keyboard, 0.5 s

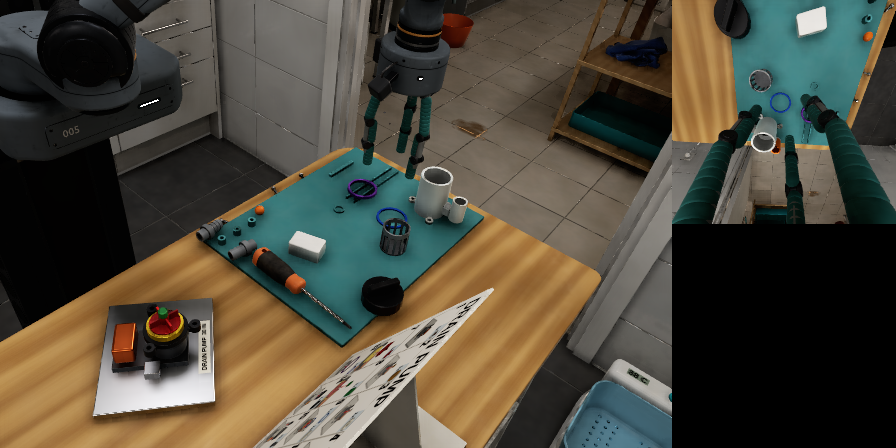R 139 519 775, -2 100 0, -99 -2 -11, 70. Base. Camera 672, 5 65 75, 100 -8 0

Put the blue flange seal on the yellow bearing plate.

> d14 f100 w12 q1
